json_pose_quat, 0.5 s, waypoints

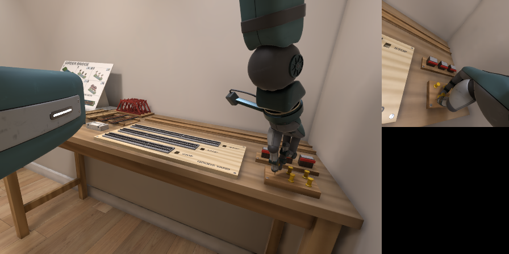R 511 273 47, 0 0 -100, 87 49 0, 0, tips 15 38 123, 16 55 125, 7 44 64. Base. Camera 280 -81 226, 6 96 -27, 100 -4 8
{"arm": {"position": [0.511, 0.273, 0.047], "rotation": [0.000, -0.504, -0.864, -0.001], "gripper": 0.000, "thumb": [0.015, 0.038, 0.123], "index": [0.016, 0.055, 0.125], "middle": [0.007, 0.044, 0.064]}, "base": [0.000, 0.000, 0.000]}

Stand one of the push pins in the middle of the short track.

{"arm": {"position": [0.472, 0.334, 0.076], "rotation": [-0.001, -0.442, -0.897, -0.001], "thumb": [0.016, 0.049, 0.119], "index": [0.018, 0.045, 0.120], "middle": [0.007, 0.045, 0.063]}}
